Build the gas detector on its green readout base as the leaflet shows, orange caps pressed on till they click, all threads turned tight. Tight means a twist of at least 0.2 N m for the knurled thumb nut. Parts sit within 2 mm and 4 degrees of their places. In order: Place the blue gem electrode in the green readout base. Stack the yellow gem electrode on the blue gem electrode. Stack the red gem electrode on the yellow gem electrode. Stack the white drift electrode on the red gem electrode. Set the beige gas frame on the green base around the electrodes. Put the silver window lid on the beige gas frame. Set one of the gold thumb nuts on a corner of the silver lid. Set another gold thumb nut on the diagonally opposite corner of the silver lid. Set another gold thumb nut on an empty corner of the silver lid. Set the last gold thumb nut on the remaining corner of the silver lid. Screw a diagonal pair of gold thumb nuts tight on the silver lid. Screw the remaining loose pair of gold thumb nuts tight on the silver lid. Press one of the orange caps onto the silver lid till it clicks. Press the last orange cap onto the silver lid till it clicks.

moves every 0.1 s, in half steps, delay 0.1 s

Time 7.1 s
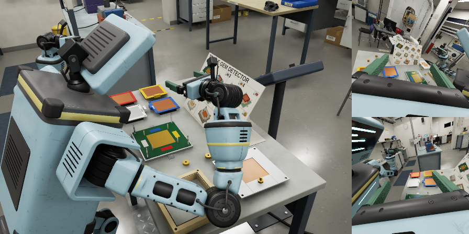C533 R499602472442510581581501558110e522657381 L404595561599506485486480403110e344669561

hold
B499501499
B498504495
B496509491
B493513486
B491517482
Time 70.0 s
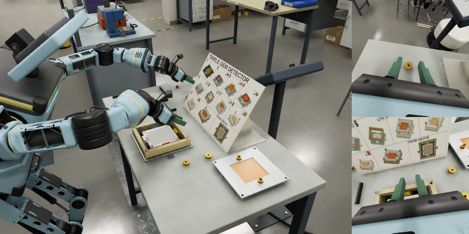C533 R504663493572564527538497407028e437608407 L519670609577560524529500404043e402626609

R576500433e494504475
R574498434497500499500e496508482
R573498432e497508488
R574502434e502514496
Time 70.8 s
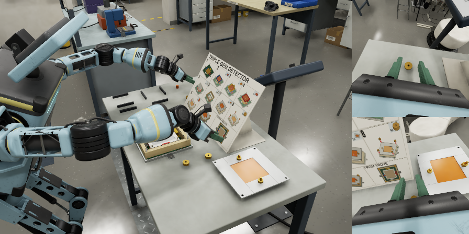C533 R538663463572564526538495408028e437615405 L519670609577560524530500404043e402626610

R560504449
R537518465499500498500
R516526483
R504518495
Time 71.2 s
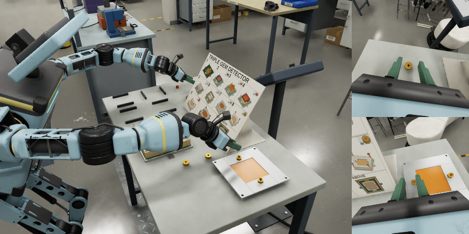C533 R549666454572565526538494408028e439622409 L519670609577560524530500404043e402626609

R500506500499500498500
hold
hold
R505510501
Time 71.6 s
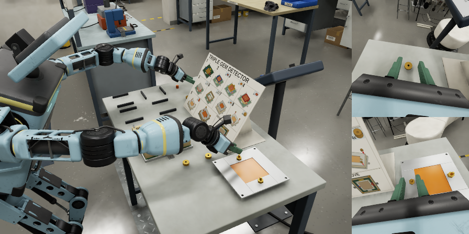C533 R549668454572564525538494408028e439622409 L519670609577560524529500404043e402626609

R512522504
R516534507
R518540506
R512536504
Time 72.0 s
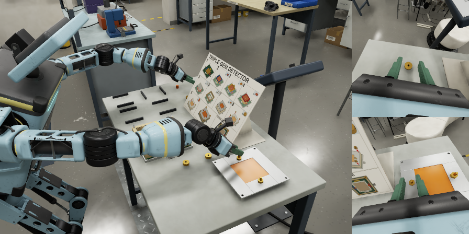C533 R552673455572564526538494408028e440628416 L519670609577560524530500404043e402626609

R504528502
R500514500
R500506500
hold
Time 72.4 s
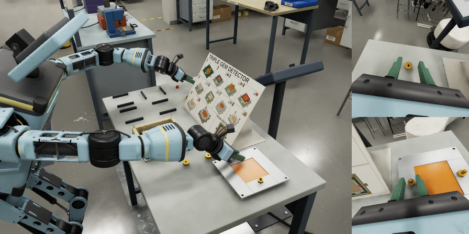C533 R553678455572564526538494408028e440631418 L519670609577560524529500404043e402626609

hold
R500500500498498501472
hold
R499500498500500500500
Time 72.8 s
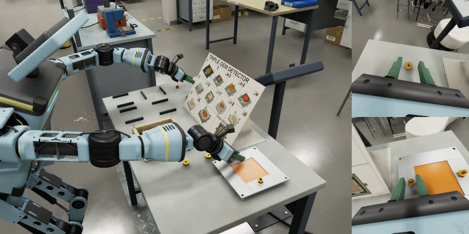C533 R553678455572564526539493408018e440631419 L519670609577560524529500404043e402626609

hold
R500498500
R500484500
R500466500
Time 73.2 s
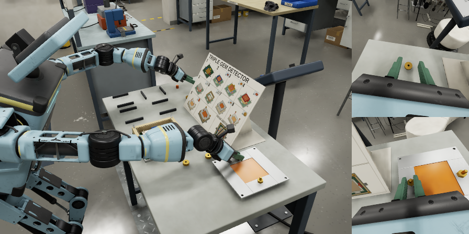C533 R552678455572565526539494408017e440631418 L519670609577560524530500404043e402626609

R502452499
R500454500
R500470500
hold
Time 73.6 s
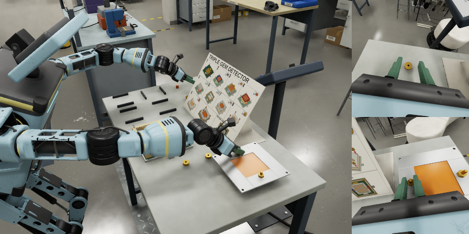C533 R552670455572565526539494408017e440626416 L519670609577560524529500404043e402626609

hold
hold
hold
R500478500
R498458497496500498500
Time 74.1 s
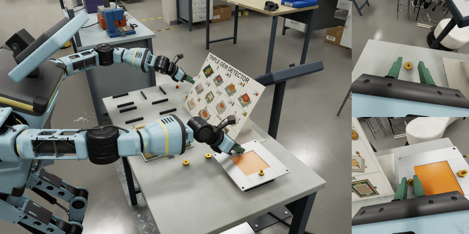C533 R552669455572565526539494408017e440625416 L519670609577560524530500404043e402626610

R482438485
R463430473499500498500
R441450465
R427480465
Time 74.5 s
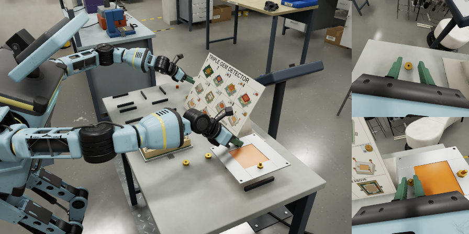C533 R549658452572564525538493408017e438617407 L519670609577560524529500404043e402626610

R420498488e464460421 Le500498500
R415498526e470460450
R413498558
R420498572
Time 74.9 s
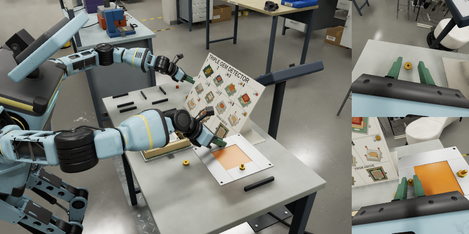C533 R529655451573564525538493408017e430607389 L519670609577560524529500404043e402626609

R422500580
R424498579e503482517
R423498582e506484522
R424498579e510490529
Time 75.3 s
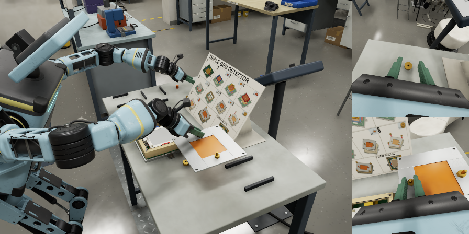C533 R512655468573564525538493408017e430603391 L519670609577560524529500404043e402626609

R422498580e511484538
R424500579e512484542
R426496578e514488550
R424498579e514490554
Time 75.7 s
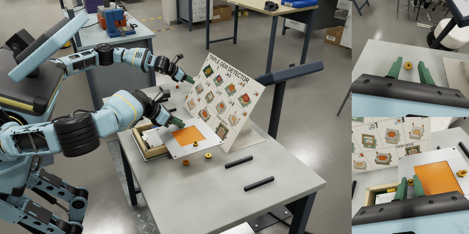C533 R495655485572564525538493408017e433601401 L519670609577560524530500404043e402626609

R424498579e513488560
R425500576e511488568
R431510570e510494571
R436528565e510504571
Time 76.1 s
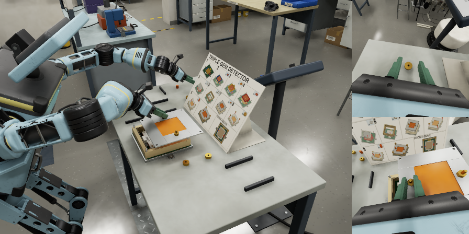C533 R478656502572564525538493408017e436599415 L519670609577560524530500404043e402626609

R455540546
R479542520
R496530505
R500514500
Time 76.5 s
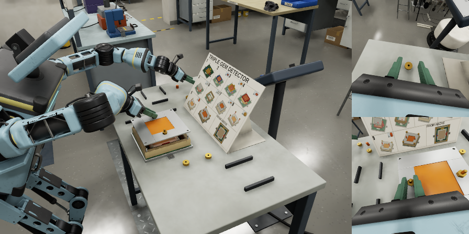C533 R470664510572564525538493408017e437603423 L519670609577560524530500404043e402626609

hold
hold
R499502498
R499506498497502499500
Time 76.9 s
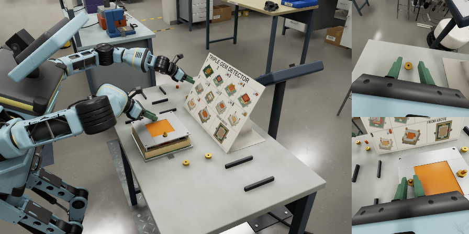C533 R470665510572564526539493408017e438604423 L519670609577560524529500404043e402626609

R499508498
R500508500
R500510500
R499508498
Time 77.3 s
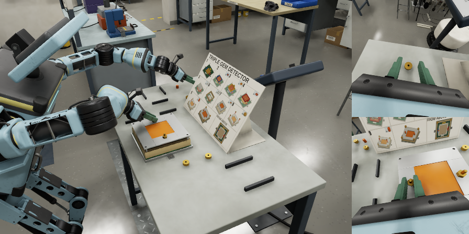C533 R470668510572564525538493408017e438606424 L519670609577560524530500404043e402626609

R499504498
hold
hold
hold
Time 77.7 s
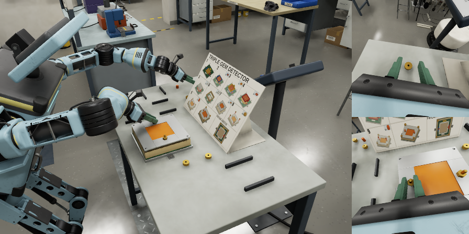C533 R470669509572564525538493408017e438606424 L519670609577560524530500404043e402626609

R500508500
R500516500
hold
R499500498
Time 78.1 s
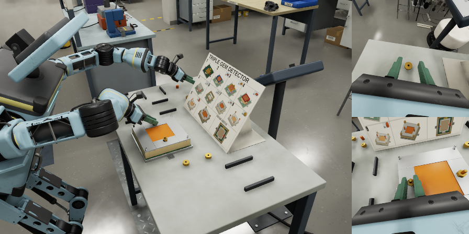C533 R470671510572564525538493408017e438608424 L519670609577560524530500404043e402626609

hold
hold
R500500500500500500510
R500500500500500500509
hold
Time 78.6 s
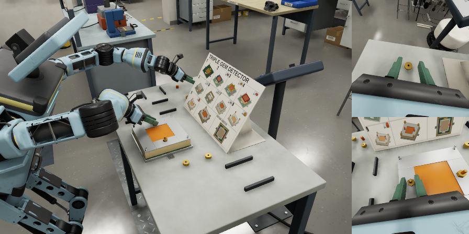C533 R470671509572564525538493408026e439608424 L519670609577560524529500404043e402626609

hold
R500498500
R500486500e497486502
R500472500e494476501
R498466501
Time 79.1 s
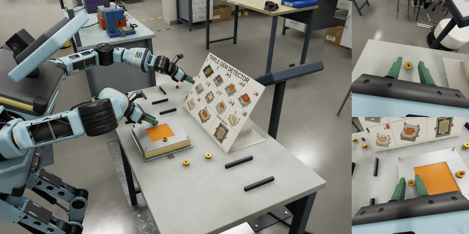C533 R470668509573564525538493408026e438605424 L519670609577560524529500404043e402626609

R500470500
R500480500
hold
hold
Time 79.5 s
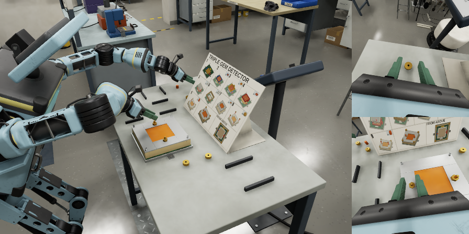C533 R470664510572564525538493408026e437603423 L519670609577560524529500404043e402626610

hold
R500488493 L500508500
R497478483 L500514500
R493482462504500502500 L499516498
R491492440507500503500e490490429 L500516500
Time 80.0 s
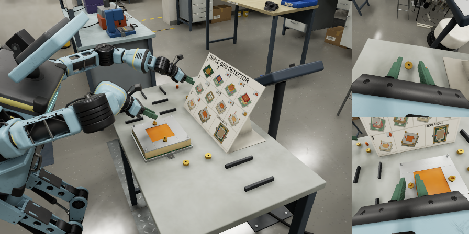C533 R470661508573564525538493408026e437601421 L519671609577560524529500404043e402627609

R488496423508500502500e484494416
R487496421507500503500e480500409
R490496438505500501500e481504430
R494498459
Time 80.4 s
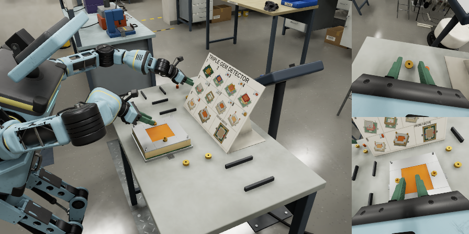C533 R467659491571564529538499408026e433601400 L519674609577560524529500404043e402628609

R497500480501500502500 L500500500
hold
R500500500500500500500
hold
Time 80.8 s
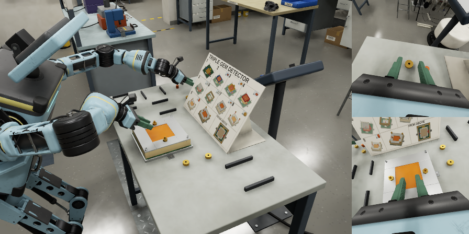C533 R467659487571564530538500408026e432601397 L519674609577560524530500404043e402628609

L501502502
L509514504
L516526504
L514532501
L510532501
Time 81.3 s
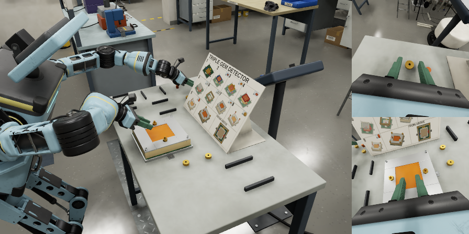C533 R467659487571564530538500408026e432601397 L521677610577560524530500404043e405630607

L504522500
hold
hold
L498500501500500500460
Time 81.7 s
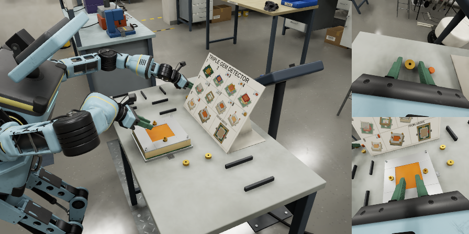C533 R467659487571564530538500408026e432601397 L522681610577560524530500404043e405632605

L498500501500500500460
L500500500500500500460
hold
L500498500
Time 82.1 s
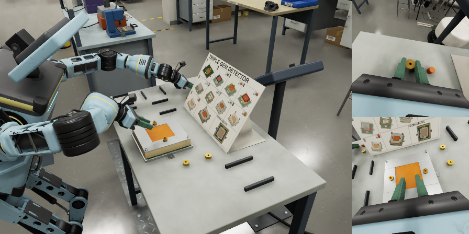C533 R467659487571564530538500408026e432601397 L522681610577560524530500404023e405632606

L500490500
L497480499
L489470497
L484466496
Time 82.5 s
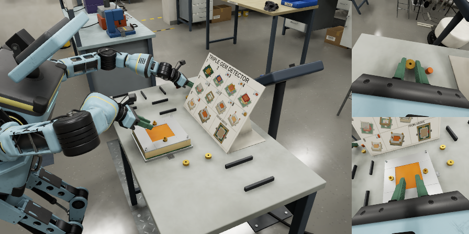C533 R467659487571564530538500408026e432601397 L521677610577559524530500404023e404630607

L485472495
L486480497
L493488497
hold
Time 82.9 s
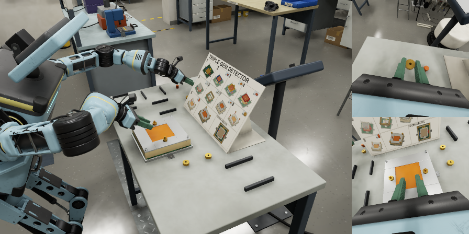C533 R467659487571564530538500408026e432601397 L518672609577559524530500404023e401628610

hold
L500484500
L499466498500502500500
L495440489500504500500e493468507
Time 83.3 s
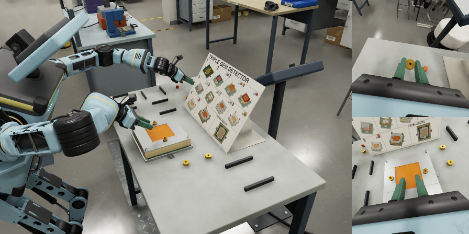C533 R467659487571564530538500408026e432601397 L518669609577560523529500404023e401626610

L491426473500506500500e491460508
L483436445500512500500
L473458421500518500500
L468480409500522500500
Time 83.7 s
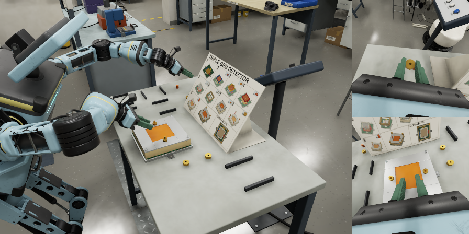C533 R467659487571564530538500408026e432601397 L514656597579559516520500402023e398620613

L468494405498522501500
L466502401498522501500e497492502
L466502399500524500500
L467500400500524500500
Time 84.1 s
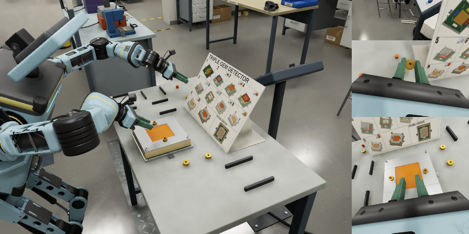C533 R467659487571564530538500408026e432601397 L507655576580559502503500400023e397618614

L466502401500524500500
L466500401500524500500e509496492
L466500401500522500500e513492487
L465500400500522500500e519496481
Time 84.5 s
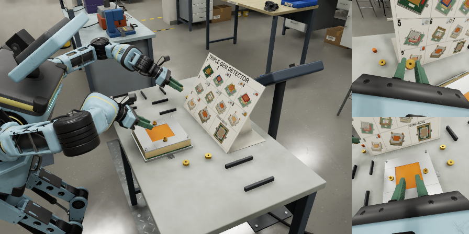C533 R466660487571564530538500408026e432601397 L500655554580559488485500401023e399618612

L466498401500524500500e517494482
L464504402501524502500e521496478
L465502404500522500500e521500478
L470520415500520500500e523512477
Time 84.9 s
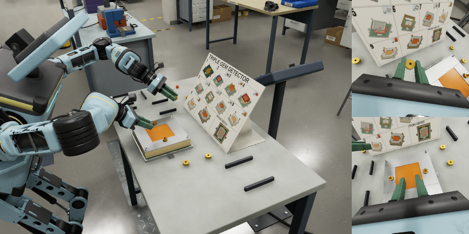C533 R467659487571564530538500408026e432601397 L492655532576560475468501405023e404617607

L476538433498516501500e521520478
L487542463498508501500e512520488
L494534487
L497522499
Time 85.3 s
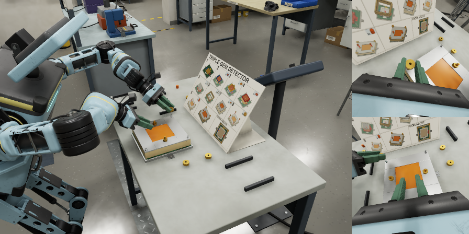C533 R467659487571564530538500408026e432601397 L489664522574560469461500408023e407622603

L501506502
L501500502
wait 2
L501504502500502500500
L503508501
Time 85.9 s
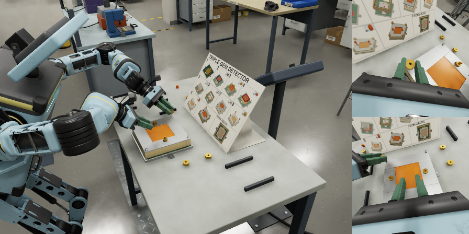C533 R467659487571564530538500408026e432601397 L489665522574560469461500408023e407623604

L502512499499502498500
L500512500
L500510500
L500510500
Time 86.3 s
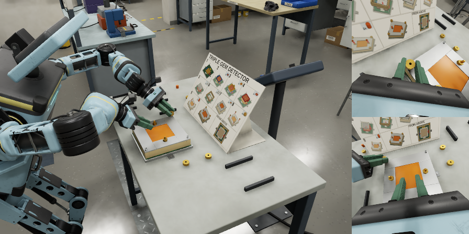C533 R467659487571564530538500408026e432601397 L490668522574559468460500408023e407625604

hold
hold
L501502502500500500511
hold
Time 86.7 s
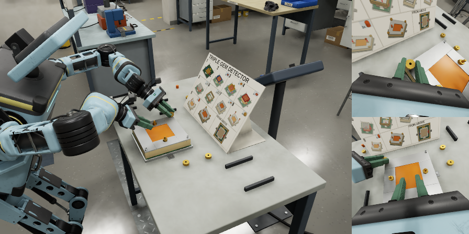C533 R467659487571564530538500408026e432601397 L489668522574559468460500408027e407625604

hold
hold
L499498498
L500488500
L500478500
